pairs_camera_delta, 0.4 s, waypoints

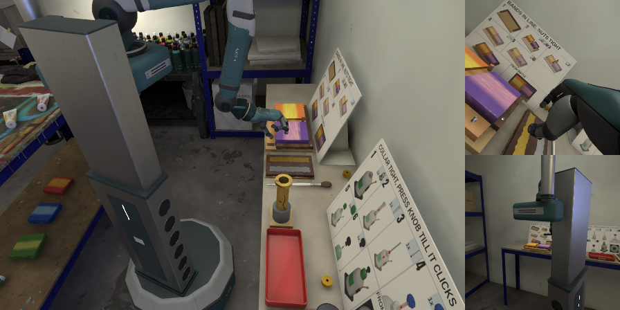R 168 -78 1044, 42 69 60, 91 -28 -32, 25, tips 15 19 124, 15 75 125, 7 43 74. Base. Camera 735, -6 -77 -64

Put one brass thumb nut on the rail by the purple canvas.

position x=+5 y=+30 z=-49 rotation rx=-6.9 ry=+0.7 rz=+2.9 grip=+1 thumb thumb_x=+0 thumb_y=+0 thumb_z=+0 index index_x=+0 index_y=+0 index_z=+0 middle middle_x=+0 middle_y=+0 middle_z=+0 | base forward=+0 left=+0 turn_left=+0.0
